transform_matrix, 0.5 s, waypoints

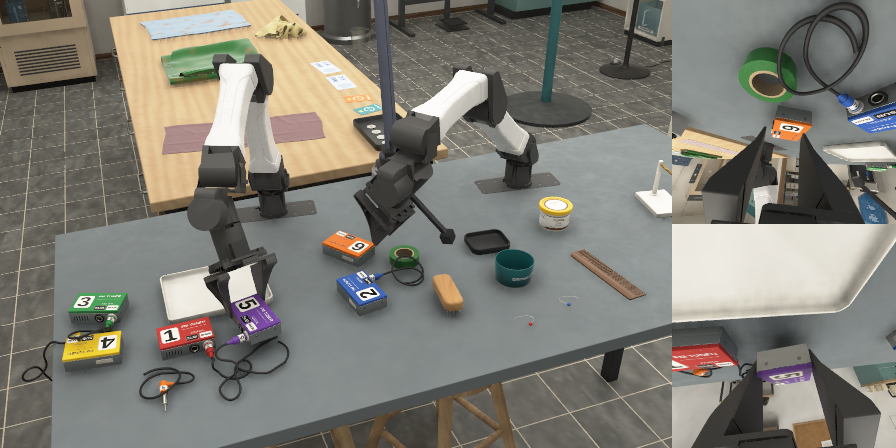R 473 -385 46, 55 21 -81, -35 93 0, 60. L 326 -95 65, -45 -41 -79, 67 -74 0, 45. Camera 1529 -363 831, -85 12 -51, 17 99 -4
right matrix: -0.756 -0.355 0.549 0.473 -0.287 0.935 0.209 -0.385 -0.588 0.001 -0.809 0.046; gripper: 0.060
left matrix: 0.588 0.670 -0.453 0.326 0.532 -0.742 -0.408 -0.095 -0.610 -0.001 -0.793 0.065; gripper: 0.045

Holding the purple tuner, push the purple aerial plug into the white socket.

right matrix: -0.735 -0.356 0.576 0.455 -0.287 0.934 0.211 -0.397 -0.614 -0.010 -0.789 0.019; gripper: 0.050
left matrix: 0.592 0.670 -0.448 0.326 0.529 -0.742 -0.412 -0.095 -0.608 0.007 -0.794 0.064
